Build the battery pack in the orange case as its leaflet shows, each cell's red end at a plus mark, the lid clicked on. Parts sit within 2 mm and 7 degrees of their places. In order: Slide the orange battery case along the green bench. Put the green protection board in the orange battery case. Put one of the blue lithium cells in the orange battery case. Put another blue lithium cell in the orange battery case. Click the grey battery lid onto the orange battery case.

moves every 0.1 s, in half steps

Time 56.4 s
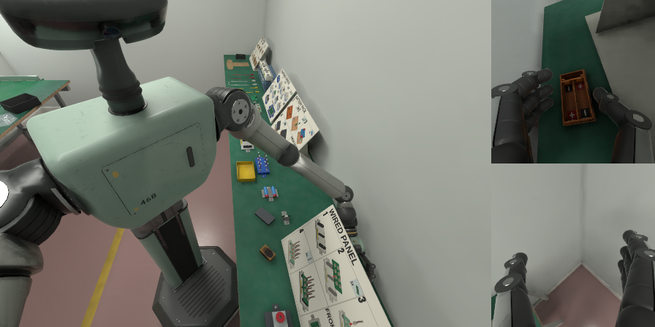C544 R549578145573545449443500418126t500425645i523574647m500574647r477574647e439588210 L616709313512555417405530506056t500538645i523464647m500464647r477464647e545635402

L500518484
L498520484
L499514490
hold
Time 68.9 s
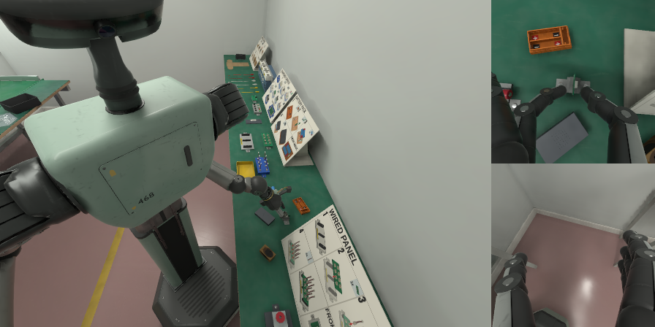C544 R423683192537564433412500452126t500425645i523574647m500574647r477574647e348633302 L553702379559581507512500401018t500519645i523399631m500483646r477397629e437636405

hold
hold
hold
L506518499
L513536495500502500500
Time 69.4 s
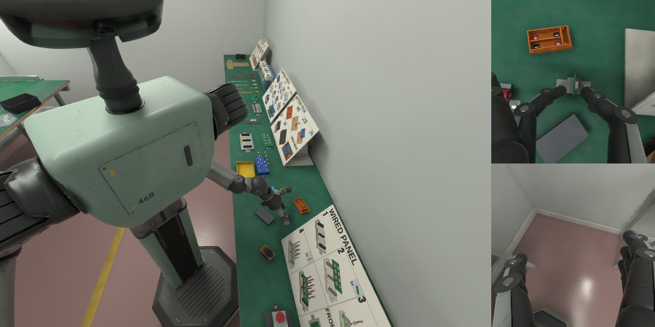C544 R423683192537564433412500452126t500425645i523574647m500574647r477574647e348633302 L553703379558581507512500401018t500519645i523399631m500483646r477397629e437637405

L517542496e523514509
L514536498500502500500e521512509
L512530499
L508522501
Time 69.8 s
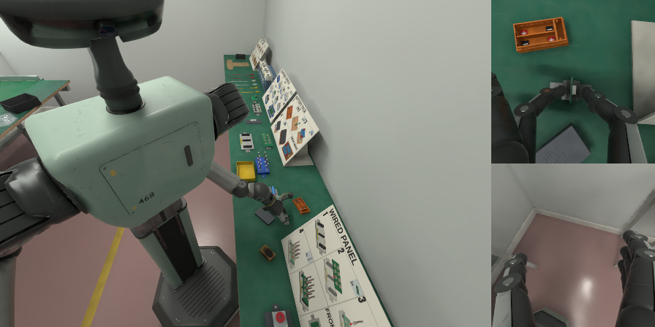C544 R423683192537564433412500452126t500425645i523574647m500574647r477574647e348633302 L556711378559581506510500401018t500519645i523399631m500483646r477397629e442640406

L504512500
hold
hold
Lt500499500i500498498m500501500
Lt500496500m500505500
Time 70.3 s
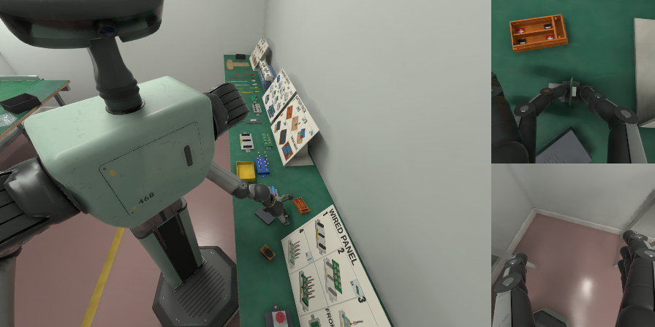C544 R423683192537564433412500452126t500425645i523574647m500574647r477574647e348633302 L557713378559581506510500401017t500519645i523400631m500484646r477397629e442640406

hold
Lt500496500m500505500
Lt500496500m500505500
Lt500496500m500499500
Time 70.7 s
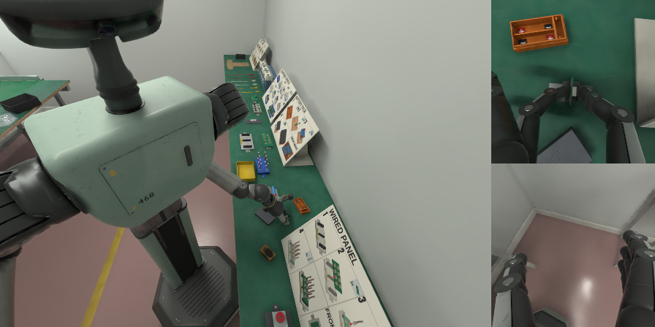C544 R423683192537564433412500452126t500425645i523574647m500574647r477574647e348633302 L557713378559581506510500401009t500515645i523400632m500488647r477397629e442640406

Lt500496501m500499500
R502498500 Lt500496500
Lt500496500
Lt500495500
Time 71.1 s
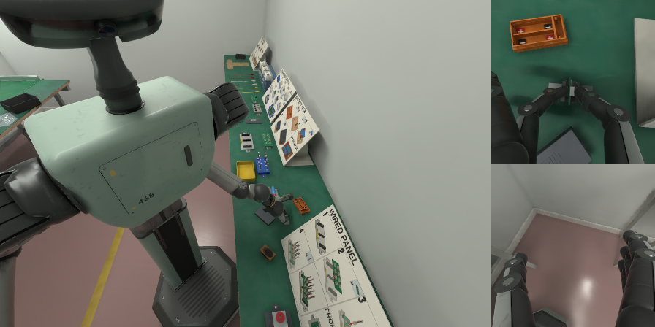C544 R423683192537564433412500452126t500425645i523574647m500574647r477574647e348633301 L557713378559581506510500401005t500510645i523400632m500487647r477397629e442640406

Lt500499500m500501500
Lt500497498i500498498m500507497r500502502
Lt500494496i500501501m500512495r500506505
Lt500492496i500505504m500515494
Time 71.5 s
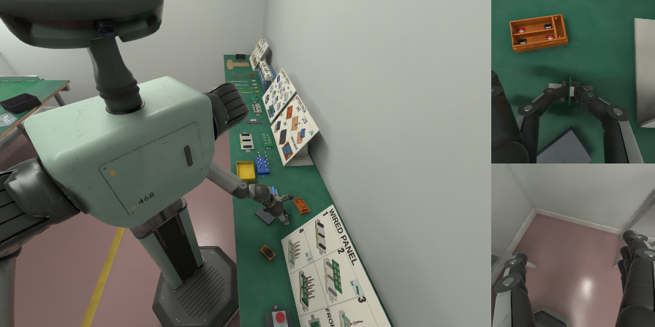C544 R423683192537564433412500452126t500425645i523574647m500574647r477574647e348633301 L557713378559581506510500401004t500509644i523401633m500487646r477400632e442640406

Li500507505m500515494r500506505
Li500507505r500506505
Li500507505r500506505
Li500507504r500507505
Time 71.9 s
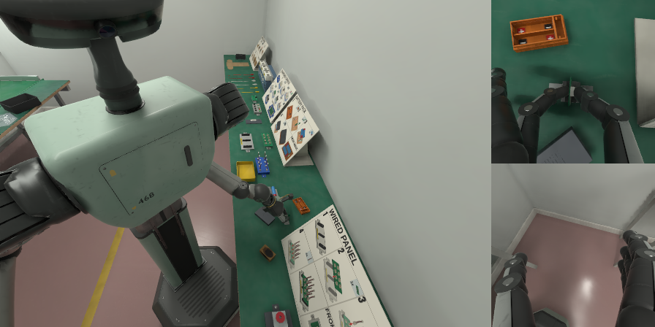C544 R423683192537564433412500452126t500425645i523574647m500574647r477574647e348633301 L557713378559581506510500401003t500509644i523410639m500488647r477407637e442640406

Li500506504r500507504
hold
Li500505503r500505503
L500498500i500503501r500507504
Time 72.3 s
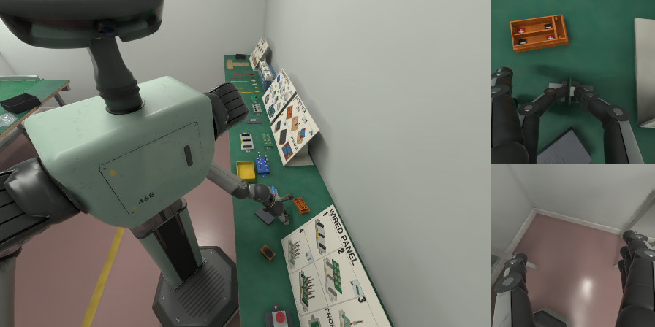C544 R423683192537564433412500452126t500425645i523574647m500574647r477574647e348633301 L557713378559581506510500401003t500509644i523416643m500488647r477414641e442640406

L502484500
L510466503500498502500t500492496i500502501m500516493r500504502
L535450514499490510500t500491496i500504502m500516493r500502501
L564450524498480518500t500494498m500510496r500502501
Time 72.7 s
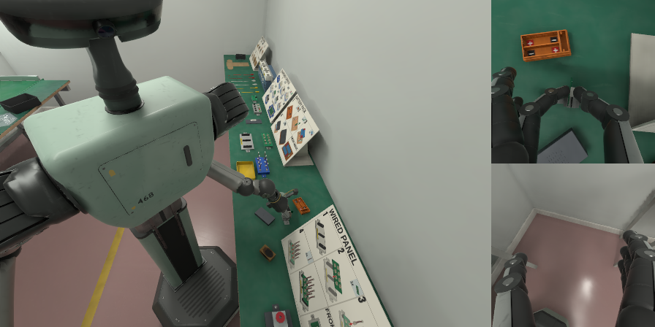C544 R423683192537564433412500452126t500425645i523574647m500574647r477574647e348633301 L561705380554583509516500401002t500509644i523420644m500489646r477419644e445642405

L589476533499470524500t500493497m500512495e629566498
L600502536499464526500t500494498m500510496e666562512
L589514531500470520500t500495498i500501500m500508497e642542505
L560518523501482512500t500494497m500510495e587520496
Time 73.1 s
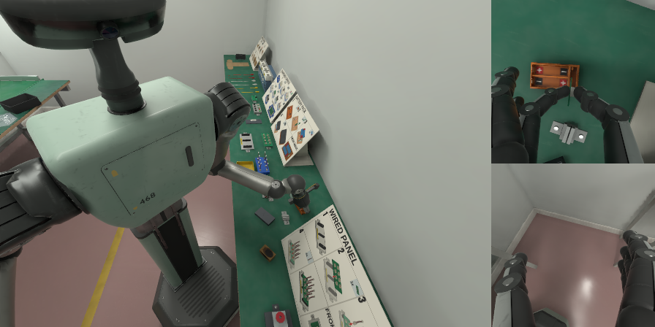C544 R424683192537564433412500452126t500425645i523574647m500574647r477574647e348633301 L580705387538591518536503407002t500509644i523422645m500489646r477421645e472654404

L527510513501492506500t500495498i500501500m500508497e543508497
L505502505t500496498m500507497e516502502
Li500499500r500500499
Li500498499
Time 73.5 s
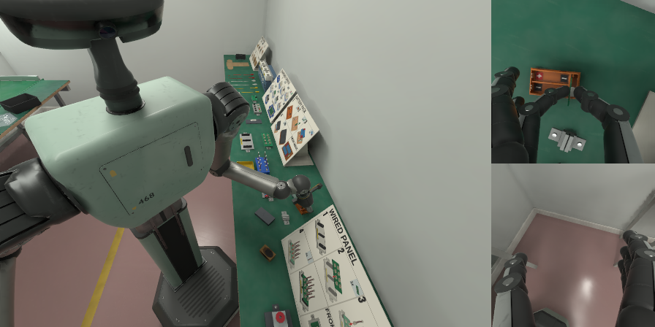C544 R423683192537564433412500452126t500425645i523574647m500574647r477574647e348633301 L582706388536591519538504408003t500509644i523422645m500489646r477421645e478655403

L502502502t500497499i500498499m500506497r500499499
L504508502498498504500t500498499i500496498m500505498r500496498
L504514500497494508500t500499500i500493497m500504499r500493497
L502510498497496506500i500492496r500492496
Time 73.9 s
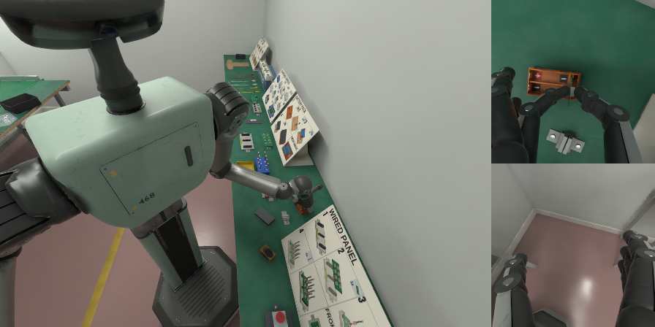C544 R424683192537564433412500452126t500425645i523574647m500574647r477574647e348633301 L582708388532593519541505409004t500510645i523416642m500488647r477416642e479656401

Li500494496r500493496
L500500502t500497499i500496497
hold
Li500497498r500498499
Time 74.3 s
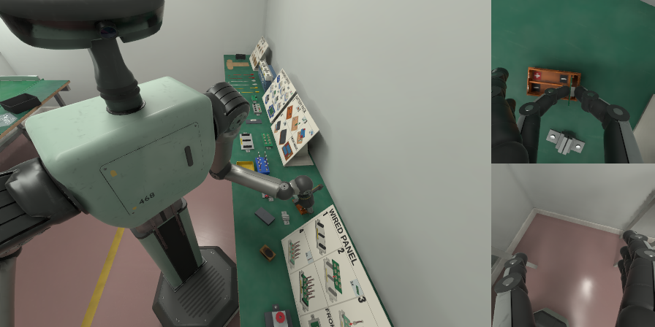C544 R424683192537564433412500452126t500425645i523574647m500574647r477574647e348633301 L582708388532593518540504409004t500510645i523411639m500489647r477411639e479656400

L500504500501502492500r500498499
L498508502504506486500i500497498r500497498
L496510502t500498499
L498510504i500497499m500503498
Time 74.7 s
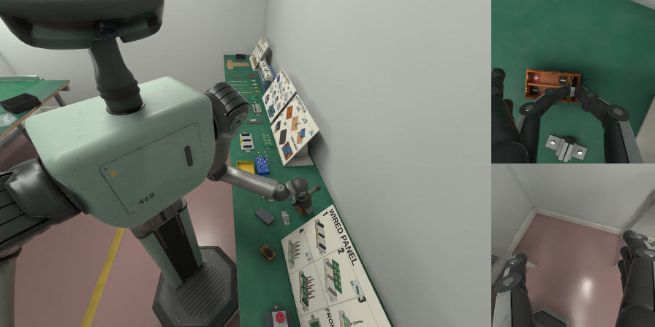C544 R424683192537564433412500452126t500425645i523574647m500574647r477574647e348633301 L582710388538591519538503408004t500510645i523409637m500489647r477408637e475656398

L499508506i500498499r500498499
L499502506i500499499m500503499
L501500506i500497497r500499499
L503500504
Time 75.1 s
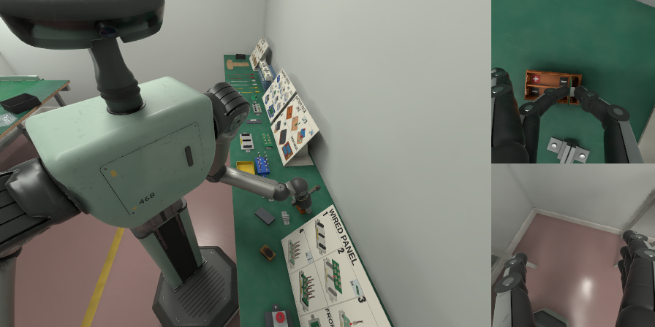C544 R424683192537564433412500452126t500425645i523574647m500574647r477574647e348633301 L582711389538591519538503408004t500510645i523409638m500488647r477407636e474656396

L507500505r500499499
L508498503500500498500
L506500503501500494500
L502502502503500490500
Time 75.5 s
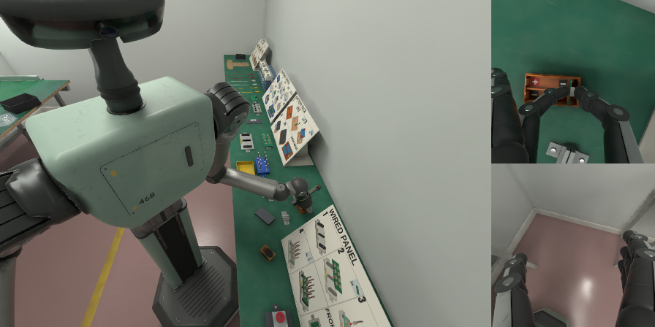C544 R424683192537564433412500452126t500425645i523574647m500574647r477574647e348633301 L584711390540589520538503408004t500510645i523407637m500488647r477406636e474657395

L498502500506500487500e483492520
L496504500506500483500
L496506500506500483500
L494506499506500485500
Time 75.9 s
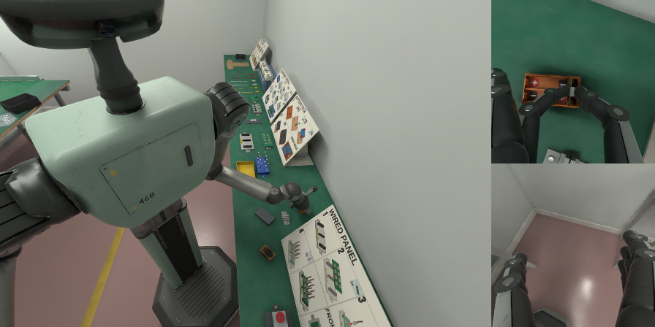C544 R424683192537564433412500452126t500425645i523574647m500574647r477574647e348633301 L583712389550583523539503408004t500510645i523407637m500488647r477406636e470655398

L496502500506500487500
L498502500t500499500i500496497m500503499
L498502500500500496500i500498499m500501500
Lt500501500i500501500m500499500
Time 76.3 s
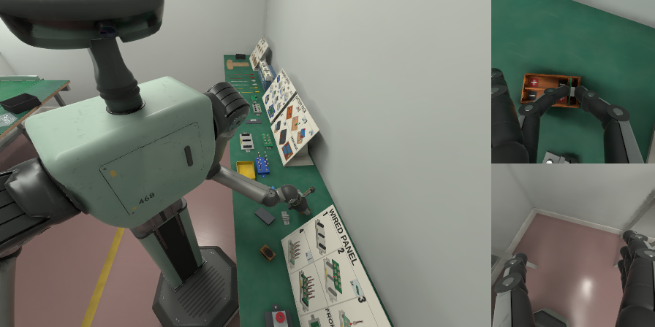C544 R424683192537564433412500452126t500425645i523574647m500574647r477574647e348633301 L583712389555580525539502408005t500510645i523406637m500488647r477406636e467654398

Li500501501
Lt500501500i500501501m500499500
Lt500502500m500499500
Lt500503500m500497500
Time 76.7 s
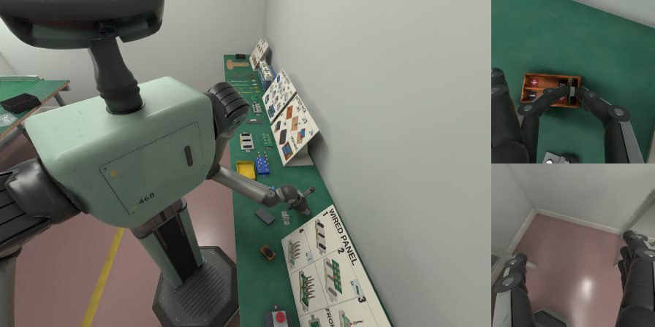C544 R424683192537564433412500452126t500425645i523574647m500574647r477574647e348633301 L583712389555580525539502408007t500512645i523407637m500486647r477406636e467654398

Lt500506500i500497498m500496500r500497498
Lt500506500i500493495m500497500r500495496
Li500492494r500494495
Lr500495496
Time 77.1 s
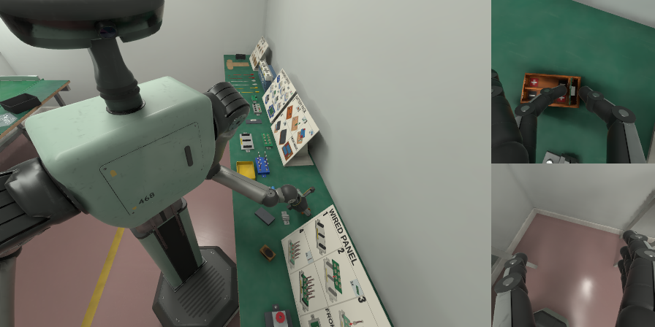C544 R424683192537564433412500452126t500425645i523574647m500574647r477574647e348633301 L583712389555580525539502408016t500517645i523401632m500483647r477400632e467654398

Li500496496
Li500497497
Li500496496r500499499
Li500497498
hold
Li500496496
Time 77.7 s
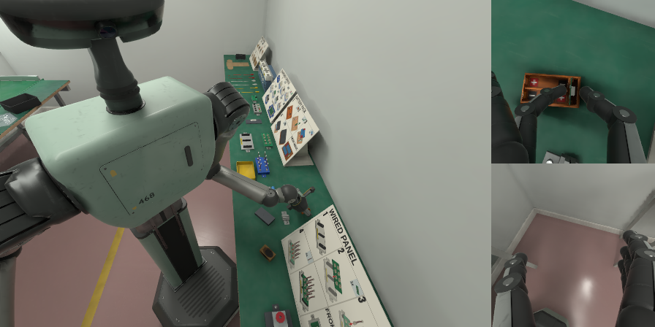C544 R424683192537564433412500452126t500425645i523574647m500574647r477574647e348633301 L583712389555580525539502408017t500518645i523400631m500483647r477398629e467654398

Li500498498
Ri500505498r500505498
Ri500514493r500514493 Li500499499
Ri500523487r500523487
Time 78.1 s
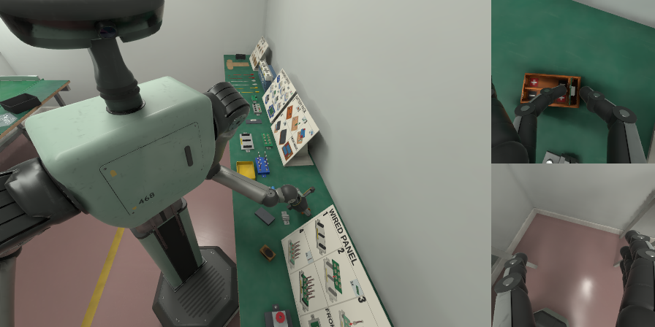C544 R424683192537564433412500452126t500425645i523579645m500574647r477579645e348633301 L583712389555580525539502408017t500518645i523398629m500483647r477397629e467654398

hold
Ri500513491r500513491
Ri500509493r500509493
hold
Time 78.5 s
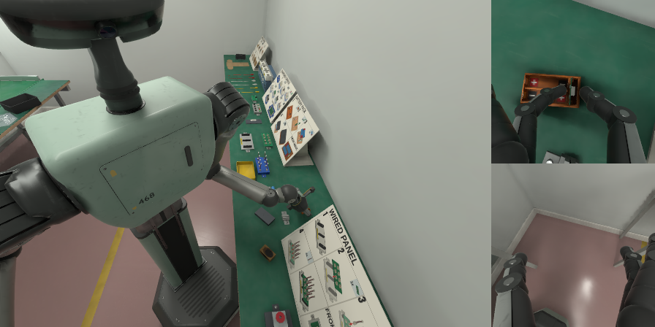C544 R424683192537564433412500452126t500424645i523599632m500574647r477599632e348633301 L583712389555580525539502408017t500518645i523397629m500483647r477397629e467654398

hold
Rt500502500m500498500 L500486500
Rt500505500m500495500 L500468500e506498515
Rt500508500m500492500 L496446498500506498500e497492526
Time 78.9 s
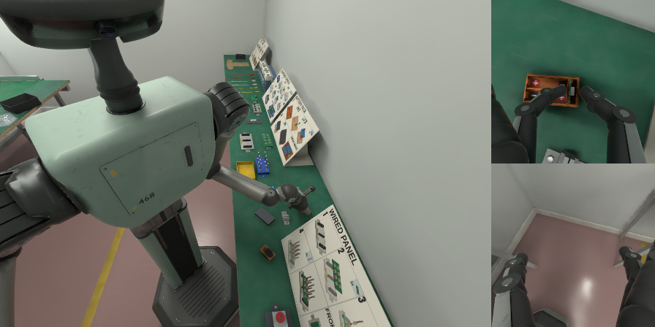C544 R424683192537564433412500452126t500427645i523603629m500571647r477603629e348633301 L583709389555580525539502408017t500518645i523397629m500483647r477397629e468654399

Rt500510500m500491500 L490430497501514494500e480486530
Rt500510500m500490500 L482410496501522490500e457474539
Rt500509500m500490500 L479396493502530486500e440462547
Rt500507499m500489499 L479398491502530484500e438456549
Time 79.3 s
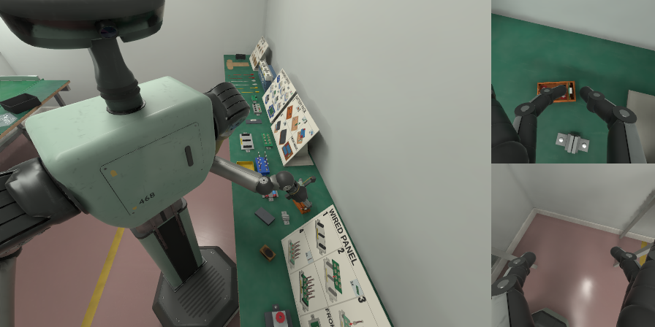C544 R424683192537564433412500452106t500437646i523603629m500560647r477603629e348633301 L580693388562576519527501404017t500518645i523397629m500483647r477397629e460649408

Rt500506499m500489499 L481410492500526486500
Rt500506500m500496500 L489432493499518490500
Rt500507500m500496500 L493454495501512494500
Rt500508500m500497500 L498478498
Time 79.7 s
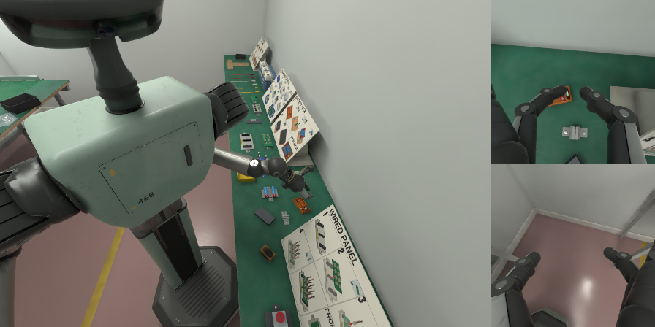C544 R423683192537564433412500452088t500445645i523603629m500550646r477603629e348633301 L576675386571570507510500400017t500518645i523397629m500483647r477397629e452642415

Rt500503501i500499501m500488500r500499501 L500492498
Rt500498499i500500499m500499500r500500499
Rt500500499m500501500
Rt500504499
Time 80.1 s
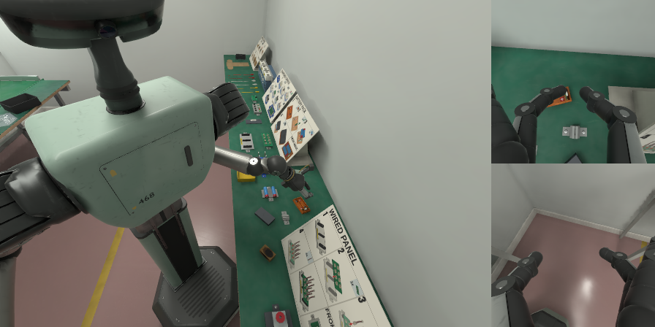C544 R424683192537564433412500452080t500447645i523601630m500544646r477601630e348633301 L576674386571570507509500400017t500518645i523397629m500483647r477397629e452641415

Ri500502498r500502498 B499503504
Rt500503500i500502498r500502498 B496508510
B492515517
B489521524
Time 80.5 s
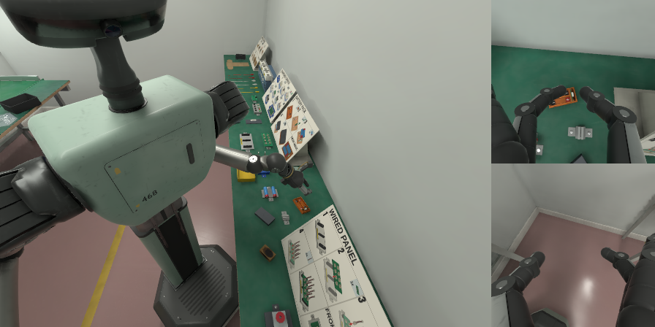C544 R429684194539565434414500450078t500451645i523598633m500547646r477598633e350633302 L576673392571570509512501401017t500518645i523397629m500483647r477397629e451641419

Ri500502498r500502498 B487527531
Ri500505496 B484532537
Rr500505495 B481537543
B478542549
